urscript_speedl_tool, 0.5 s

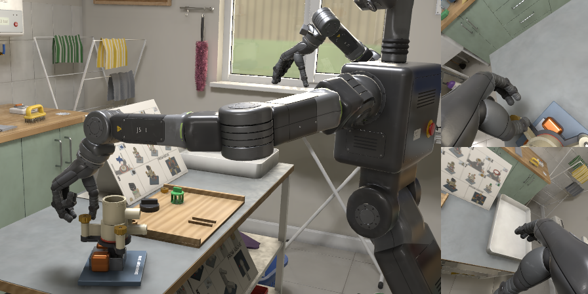R 236 170 1681, 0 100 0, -79 0 61, 96, tips 15 -12 123, 21 106 124, 4 106 125, -13 107 122, -28 104 102. L -291 414 1052, 14 99 0, 96 -14 -24, 32, tips 21 -23 124, 24 -71 125, 6 -70 125, -10 -41 66, -22 -40 59. Base. Camera 539, 1 23 97, 100 -4 0

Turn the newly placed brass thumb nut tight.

speedl(in_tool([0.000, -0.001, 0.000, 0.00, 0.00, 0.00]), a=5) # right
rq_move(0) # right
set_thumb([0.000, 0.000, 0.000]) # right
set_index([0.000, 0.000, 0.000]) # right
set_middle([0.000, 0.000, 0.000]) # right
set_ring([0.000, 0.000, 0.000]) # right
set_little([0.000, 0.000, 0.000]) # right
speedl(in_tool([-0.045, -0.008, -0.003, 0.00, 0.00, 0.00]), a=5) # left
rq_move(165) # left
set_thumb([-0.012, -0.002, 0.000]) # left
set_index([0.000, 0.000, 0.000]) # left
set_middle([0.000, 0.000, 0.000]) # left
set_ring([0.000, 0.000, 0.000]) # left
set_little([0.000, 0.000, 0.000]) # left
set_base([0.000, 0.000, 0.002])
